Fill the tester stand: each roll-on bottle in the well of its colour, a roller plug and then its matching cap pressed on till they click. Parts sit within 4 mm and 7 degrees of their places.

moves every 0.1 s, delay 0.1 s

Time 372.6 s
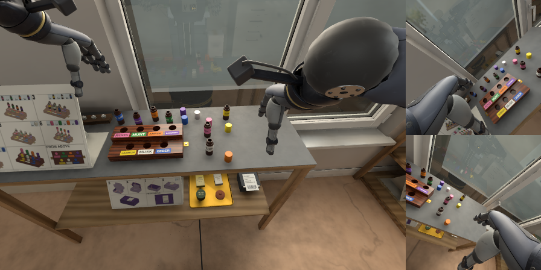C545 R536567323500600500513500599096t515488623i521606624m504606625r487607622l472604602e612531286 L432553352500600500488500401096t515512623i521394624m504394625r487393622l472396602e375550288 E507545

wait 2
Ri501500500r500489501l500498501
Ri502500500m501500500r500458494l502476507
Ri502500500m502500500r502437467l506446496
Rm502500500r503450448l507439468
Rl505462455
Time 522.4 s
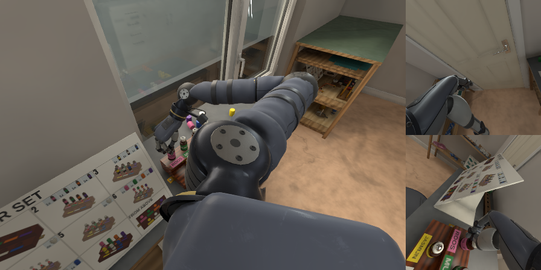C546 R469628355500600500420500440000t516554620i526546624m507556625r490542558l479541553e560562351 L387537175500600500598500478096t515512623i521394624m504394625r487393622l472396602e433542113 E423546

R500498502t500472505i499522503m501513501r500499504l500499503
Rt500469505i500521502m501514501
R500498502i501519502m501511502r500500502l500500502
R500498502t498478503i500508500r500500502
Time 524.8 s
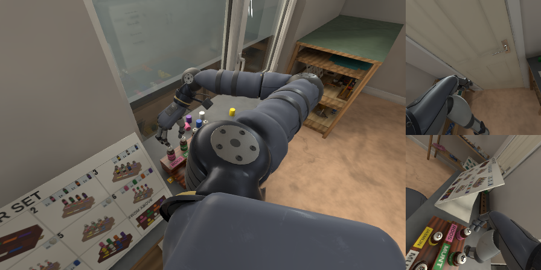C546 R473617362499600500420499440040t515520624i523575626m507577626r490541566l479539560e563562348 L387537175500600500598500478096t515512623i521394624m504394625r487393622l472396602e433542113 E423546

R507490540506503504500e499505500
R508498551507503505500i500499500m500499500e497505502
R508503553508503505500e496505503
R508508552508503505500e493506505
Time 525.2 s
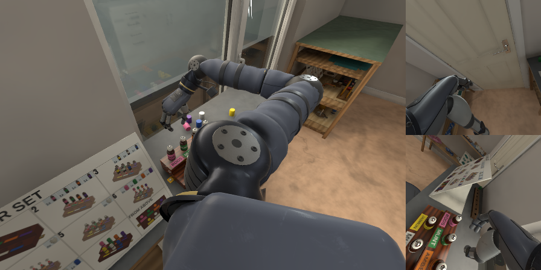C546 R476613380493599509418499443039t515520624i524574625m506574626r490541566l479539560e562564349 L387537175500600500598500478096t515512623i521394624m504394625r487393622l472396602e433542113 E423546

R508514549508504504500e491508506
R507522545508504504500e491507506
R507530542509503505500
R506538536509503505500
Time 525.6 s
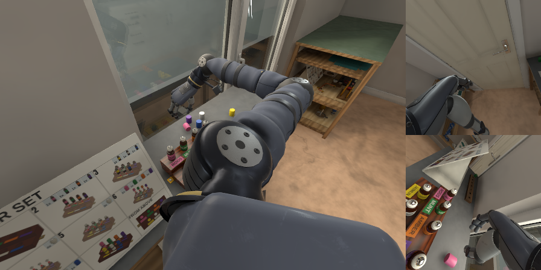C546 R478619399488597519415499447039t515520624i523574626m506574626r490541566l479539560e559566351 L387538175500600500598500478096t515512623i521394624m504394625r487393622l472396602e433542113 E423546

R505542527508503504500
R503539517507503503500
R501533508506503503500
R501523502
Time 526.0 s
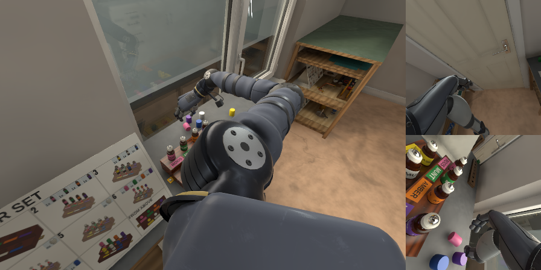C546 R480637412482593531413500451039t515520624i523574626m506574626r490541566l479539560e555573352 L387537175500600500598500478096t515512623i521394624m504394625r487393622l472396602e433542113 E423546

R501513499
R500505499
hold
hold
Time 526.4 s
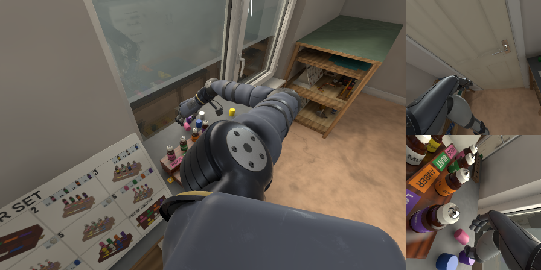C546 R480642412482593533412500452039t515520624i523574626m506574626r490541566l479539560e555574352 L387537175500600500598500478096t515512623i521394624m504394625r487393622l472396602e433542113 E423546

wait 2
R499509499t500504500i500494500m500494500
R499517499
R500518499t500504500i500494500m500494500
R500515499t500504500i500494500m500494500
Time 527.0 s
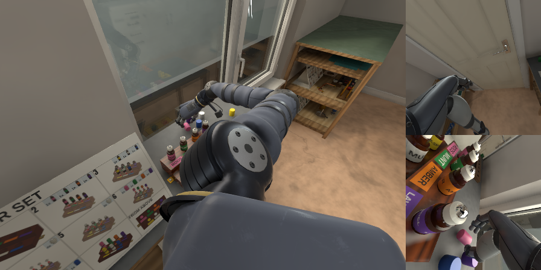C546 R480647412482593533412500452030t515523624i523568626m506569626r490541566l479539560e554576352 L387538175500600500598500478096t515512623i521394624m504394625r487393622l472396602e433542113 E423546

R500511499t500504500i500494500m500494500
R500507500501500500500t500504500i500494500m500494500
Rt501505499i500497499m500498499
R501503501500500500500t502517496i499493497m500494497r500500498l500501498
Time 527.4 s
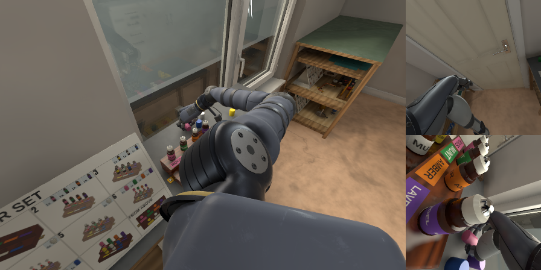C546 R480650412482592534412500452025t514524625i524564626m506564626r490541566l479539560e553578352 L387538175500600500598500478096t515512623i521394624m504394625r487393622l472396602e433542113 E423546

Rt503527491i498488495m499489495r500500497l500500497
Rt503529489i498486495m499488494
R501503500t503529490m499487495r500500497l501500497
Ri498485495m500487495r500500497
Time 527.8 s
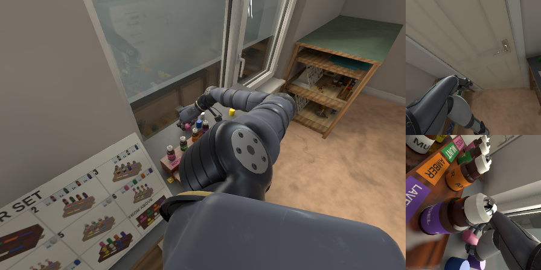C546 R480651412481592534412500452022t514527624i524564625m506564625r490540563l479539557e553578352 L387538175500600500598500478096t515512623i521394624m504394625r487393622l472396602e433542113 E423546

R501500500l501501498
R501490501t504528490r500500497l500500498
R501478501499500499500
R499467500494499497500r500501497l500500498
